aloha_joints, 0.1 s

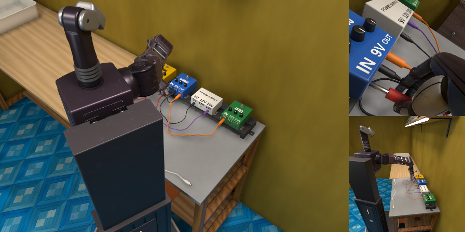R joints 73 40 -130 54 -79 81 4, 399 -413 67, 0 -19 -98, -97 -25 5, 9, tips 12 27 104, 20 48 106, 4 50 105, -9 36 47, -18 35 42. Torso joints 801. Base. Camera -618 124 1136, 59 -34 -73, -50 -87 0
[1.281, 0.697, -2.277, 0.949, -1.377, 1.421, 0.067, 0.12, 0.012, 0.027, 0.104, 0.020, 0.048, 0.106, 0.004, 0.050, 0.105, -0.009, 0.036, 0.047, -0.018, 0.035, 0.042, 0.801, 0.000, 0.000, 0.000]

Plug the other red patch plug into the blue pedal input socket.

[1.279, 0.697, -2.277, 0.942, -1.378, 1.421, 0.062, 0.00, 0.017, 0.048, 0.096, 0.018, 0.036, 0.101, 0.004, 0.041, 0.101, -0.009, 0.036, 0.046, -0.018, 0.035, 0.042, 0.801, 0.000, 0.000, 0.000]
